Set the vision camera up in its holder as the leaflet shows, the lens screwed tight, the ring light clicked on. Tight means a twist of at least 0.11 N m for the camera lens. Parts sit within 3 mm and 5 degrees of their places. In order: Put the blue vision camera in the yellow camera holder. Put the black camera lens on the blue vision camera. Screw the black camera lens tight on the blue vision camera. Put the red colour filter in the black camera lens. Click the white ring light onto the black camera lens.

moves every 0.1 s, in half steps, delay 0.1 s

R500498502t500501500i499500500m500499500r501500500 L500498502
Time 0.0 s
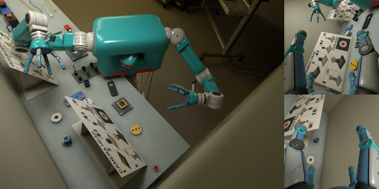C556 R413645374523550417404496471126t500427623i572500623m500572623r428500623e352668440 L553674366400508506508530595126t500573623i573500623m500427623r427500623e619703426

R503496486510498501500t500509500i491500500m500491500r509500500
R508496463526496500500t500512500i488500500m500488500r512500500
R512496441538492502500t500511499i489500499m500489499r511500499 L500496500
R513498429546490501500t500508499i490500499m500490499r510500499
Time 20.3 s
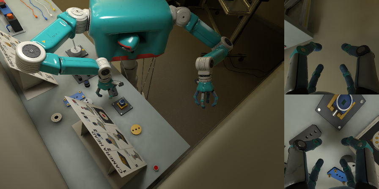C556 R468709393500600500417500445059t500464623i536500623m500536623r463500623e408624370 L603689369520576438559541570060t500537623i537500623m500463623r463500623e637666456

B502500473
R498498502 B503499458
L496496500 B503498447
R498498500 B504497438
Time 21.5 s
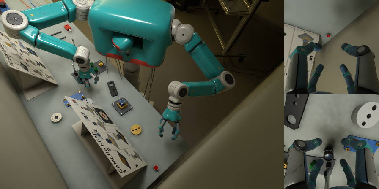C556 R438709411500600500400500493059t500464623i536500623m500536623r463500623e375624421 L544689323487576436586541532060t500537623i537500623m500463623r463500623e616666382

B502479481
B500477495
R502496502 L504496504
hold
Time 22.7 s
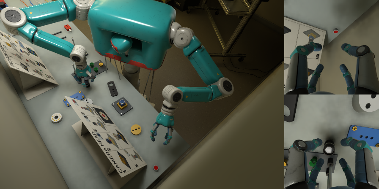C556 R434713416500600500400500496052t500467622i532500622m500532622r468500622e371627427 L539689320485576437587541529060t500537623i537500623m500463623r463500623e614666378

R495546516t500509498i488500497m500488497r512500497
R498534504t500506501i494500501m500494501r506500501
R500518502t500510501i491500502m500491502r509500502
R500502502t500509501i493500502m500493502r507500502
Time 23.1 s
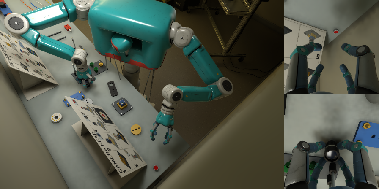C556 R433722418500600500400500496037t500475623i525500623m500525623r475500623e370634427 L539690320485576437587541529060t500537623i537500623m500463623r463500623e614666378

Rt500506498i491500497m500491497r509500497
Rt500510495i482500491m500483491r517500492
R500494500t500510495m500483491
R502486500i484500492m500485493r515500493
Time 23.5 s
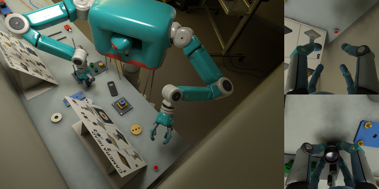C556 R433721419500600500400500496028t500479622i520500623m500520622r480500622e370634428 L539689321485576437587541529060t500537623i537500623m500463623r463500623e614666377

R506468496 L502496502
R509452491e507462491 Le500500500
R519444481i485500493
R526446474t500511495i482500491m500483492r517500492
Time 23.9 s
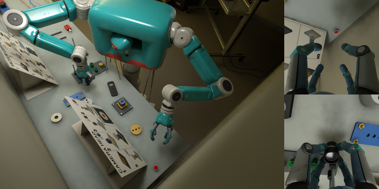C556 R435713416500600500400500496028t500479622i520500623m500520622r480500622e372627426 L539689321485576437587541529060t500537623i537500623m500463623r463500623e614666377

R519464481t500513494i480500490m500481491r519500490
Rt500514493i478500488m500479489r521500488
hold
R500496502r521500489
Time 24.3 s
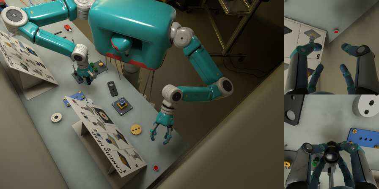C556 R437709414500600500400500496027t500480622i520500622m500520622r480500622e373624424 L539689321485576437587541529060t500537623i537500623m500463623r463500623e614666377

R502494500500496500500 L502496502
R513490489500482504500
R527484478501462508500
R542478469503444518500
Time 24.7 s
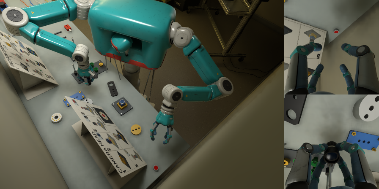C556 R440708411497600500402497482027t500480622i520500622m500520622r480500622e377623420 L539689321485576437587541528060t500537623i537500623m500463623r463500623e614666378

R550474465504432526500e597466425
R556474462506426530500
R560476462510424529500
R564478462516422523500
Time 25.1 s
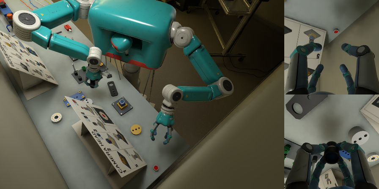C556 R451703402477597498427482434027t500480622i520500622m500520622r480500622e399617405 L539689321485576437587541529060t500537623i537500623m500463623r463500623e614666378

R566478462521418517500
R566480462522418507500
R564484464522418495500
R564486466521418485500
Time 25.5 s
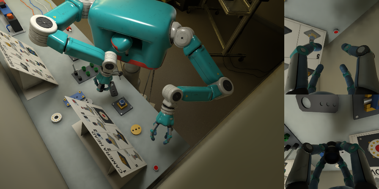C556 R465700393474596498479492402027t500480622i520500622m500520622r480500622e414616400 L539689321485576437587541529060t500537623i537500623m500463623r463500623e614666378

R564488468519420479500
R564492468517420477500
R564496472513420477500
R565502476509420479500
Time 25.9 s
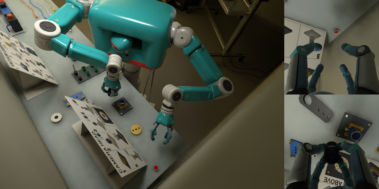C556 R479699386491600499537502407027t500480622i520500622m500520622r480500622e417621398 L539689321485576437587541529060t500537623i537500623m500463623r463500623e614666378

R563506480505424484500
R551510487503438490500
R536510494502456496500
R518504499500476498500
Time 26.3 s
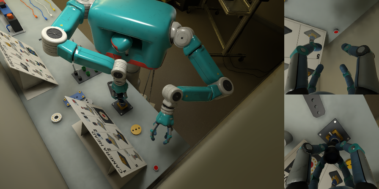C556 R490702383500600500575501434027t500480622i520500622m500520622r480500622e423626397 L539689321485576437587541529060t500537623i537500623m500463623r463500623e614666378

R506498502
hold
hold
R500506500
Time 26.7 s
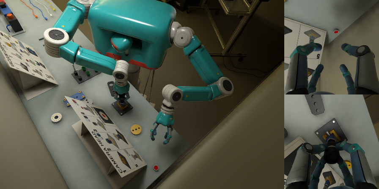C556 R491702382500600500577500436027t500480622i520500622m500520622r480500622e423627397 L539689321485576437587541529060t500537623i537500623m500463623r463500623e614666378

R500514500
R500518502
R500516500
R500514500
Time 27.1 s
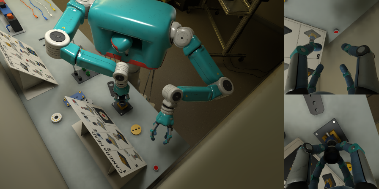C556 R491706382500600500577500436027t500480622i520500622m500520622r480500622e424629396 L539689321485576437587541529060t500537623i537500623m500463623r463500623e614666378

R500510500500508500500
R500504502500546500500
R500500502498588500500
R500498502498608500500e502492500
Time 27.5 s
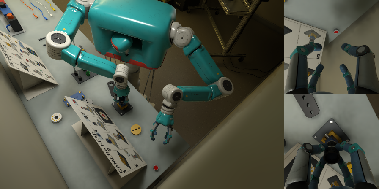C556 R491708382500600500552500415027t500480622i520500622m500520622r480500622e424631396 L539689321485576437587541529060t500537623i537500623m500463623r463500623e614666378

R500498502500612500500
R500498500500610500500
R500498500500610500500
R500498502500612500500
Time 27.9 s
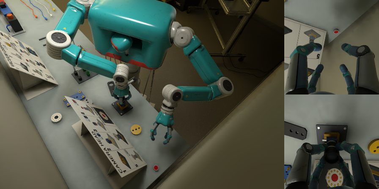C556 R491708382500600500472500404027t500480622i520500622m500520622r480500622e425630396 L539689321485576437587541528060t500537623i537500623m500463623r463500623e614666378

R500498502500612500500
R500498500500612500500
R500498500498612500500
R500498502498610500500
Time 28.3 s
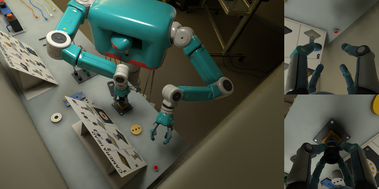C556 R491708382500600500410500456027t500480622i520500622m500520622r480500622e425630396 L539689321485576437587541529060t500537623i537500623m500463623r463500623e614666378

R500498502500612500500
R500498500500612500500
R500498500500612500500
R500498502498610500500
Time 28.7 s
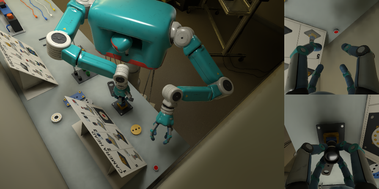C556 R491708382500600500407500536027t500480622i520500622m500520622r480500622e424630396 L539689321485576437587541528060t500537623i537500623m500463623r463500623e614666378

R500498502498612500500
R500500502500612500500e500496500
R500500502500612500500
R500498500500612500500
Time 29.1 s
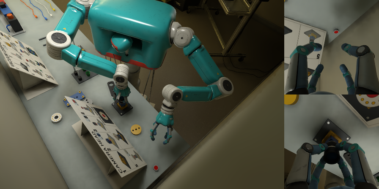C556 R491708382500600500464500593027t500480622i520500622m500520622r480500622e425630396 L539690321485576437587541529060t500537623i537500623m500463623r463500623e614666378

R500498502500610500500
R500500502500612500500t500514493i478499488m501479489r520499490
R500500502498612500500
R500498502498612500500
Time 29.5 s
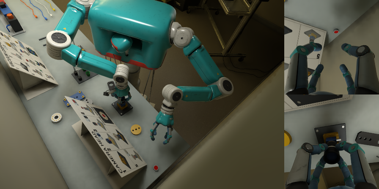C556 R491708382500600500544500590027t500480622i520500622m500520622r480500622e425630396 L539689321485576437587541528060t500537623i537500623m500463623r463500623e614666378

R500500502500612500500
R500500500500612498500
R500498502500604500500
R500500502500566500500
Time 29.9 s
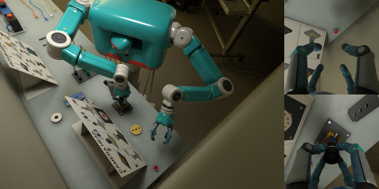C556 R491708382500600500595500530027t500480622i520500622m500520622r480500622e424630396 L539689321485576437587541528060t500537623i537500623m500463623r463500623e614666378

R500500500500526500500
hold
hold
Rt500511495i483499492m501484493r516499493
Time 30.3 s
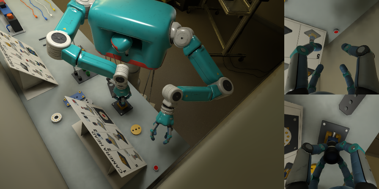C556 R491708382500600500598500518027t500480622i520500622m500520622r480500622e424630396 L539689321485576437587541528060t500537623i537500623m500463623r463500623e614666378

Rt500504499i494500498m500494498r506500498
Rt500499500i501500500m500501500r499500500
R500500502500492500500t500498500i502500500m500502500r498500500
R500500502500454500500t500497500i503500500m500503500r497500500
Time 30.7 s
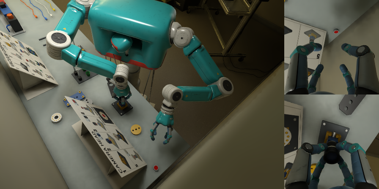C556 R490708382500600500598500520031t500478622i522500623m500522622r478500622e424630396 L539689321485576437587541529060t500537623i537500623m500463623r463500623e614666378

R500498502500414500500t500496500i504500500m500503500r496500500
R500496502500398500500t500495500i505500500m500505500r495500500
R500496502500394500500
R500496500500394500500t500497501r497500501
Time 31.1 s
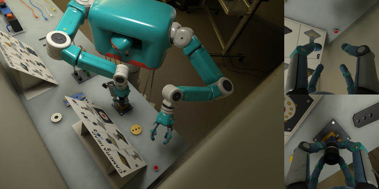C556 R490708382500600500562500579040t500473622i527500623m500527622r473500622e424631396 L539689321485576437587541529060t500537623i537500623m500463623r463500623e614666378

R500494500500394500500m500502501
R502494502500392500500
R502496502500394500500i501500500
R500496502500392500500
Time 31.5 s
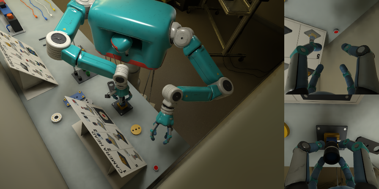C556 R491708382500600500487500599044t500471623i528500623m500529623r472500623e424631396 L539689321485576437587541529060t500537623i537500623m500463623r463500623e614666378

R500496502500394500500
R500496502500394500500e502492500
R500496502500394500500
R500496500500394500500
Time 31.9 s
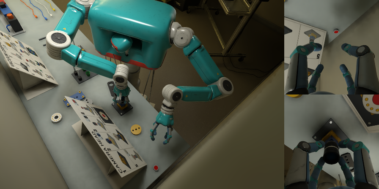C556 R491708382500600500420500561044t500471623i529500623m500529623r472500623e425630396 L539689321485576437587541529060t500537623i537500623m500463623r463500623e614666378

R500498500500394500500
R500496500500394500500
R500496502500392500500
R500496502500392500500
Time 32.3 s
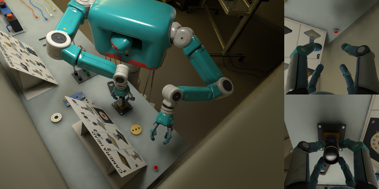C556 R490708382500600500401500486044t500471623i529500623m500529623r472500623e424630396 L539689321485576437587541529060t500537623i537500623m500463623r463500623e614666378

R500496502500394500500
R500496502500396500500
R500496502500394500500
R500496502500392500500
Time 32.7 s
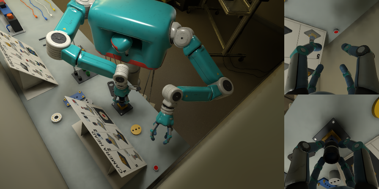C556 R490708382500600500440500420044t500471623i529500623m500529623r472500623e424630396 L539689321485576437587541529060t500537623i537500623m500463623r463500623e614666378

R502496500500392500500
R502496500500394500500
R500496502500392500500
R500496502500394502500
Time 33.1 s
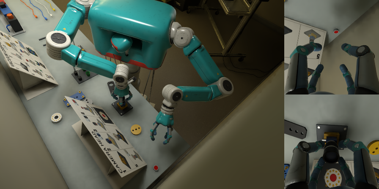C556 R491708382500600500516500401044t500471623i529500623m500529623r472500623e424630396 L539689321485576437587541529060t500537623i537500623m500463623r463500623e614666378

R500496502500394502500
R500496502500394500500
R500496502500400500500t500505500i497500501m500495500r505500500
R500496500500436500500t500510500i490500501m500489500
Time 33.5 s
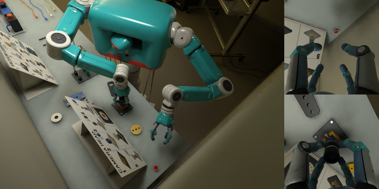C556 R490708382500600500580500440042t500472623i528500623m500528623r473500623e424630396 L539689321485576437587541529060t500537623i537500623m500463623r463500623e614666378

R500496500500476500500t500506500i490500500m500494500r505500500
Rt500506500i494500500m500494500r506500500
Rt500500499i499500499m500499499
Rt500505498i493500497m500493497r505500498
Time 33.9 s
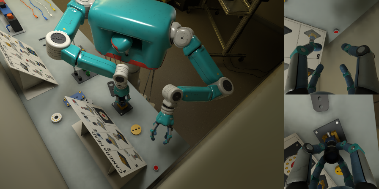C556 R490707382500600500586500449030t500478624i522500624m500522624r478500624e424630396 L539689321485576437587541529060t500537623i537500623m500463623r463500623e614666378

Rt500511495i483500493m500484493r512500494
R502498502500508500500t500514494i480500491m500481491r516500492
R502496502500546500500
R500496502500588500500
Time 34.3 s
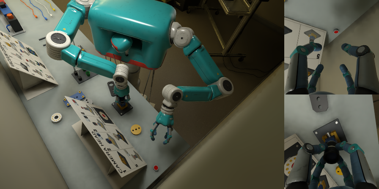C556 R491708382500600500578500438027t500480623i520500623m500521623r479500623e424631396 L539689321485576437587541529060t500537623i537500623m500463623r463500623e614666378

R500496502500608500500e500496500
R500496502500612500500
R500496500500612500500t500513494i481500491m500481491r516500492
R500496500498614500500t500512494i482500491m500482491
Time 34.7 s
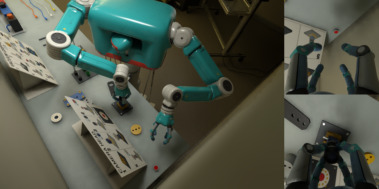C556 R491708382500600500509500400027t500480623i520500623m500521623r479500623e424630396 L539689321485576437587541529060t500537623i537500623m500463623r463500623e614666378

R500496502498612500500t500514493i480500490m500480490r518500491
R500496502500610500500t500515492i477500488m500478488r520500490
R500496500500612500500t500514493i479500489m500480490r517500491
R500496500498612500500t500512495i482500492m500482492r515500493
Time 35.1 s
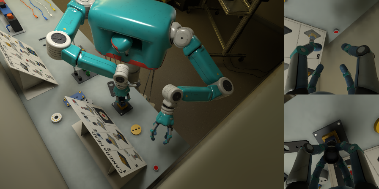C556 R490708382500600500432500427027t500480623i520500623m500520623r480500623e424630396 L539689321485576437587541529060t500537623i537500623m500463623r463500623e614666378

R500496502498612500500t500513494i481500491m500481491r516500492
R500496502500612500500t500514493i478500489m500479489r518500491e502492500
R500496502500612500500t500513494i481500490m501481491r516500492
R500496502498610500500t500512494i482500491m501482491r515500493
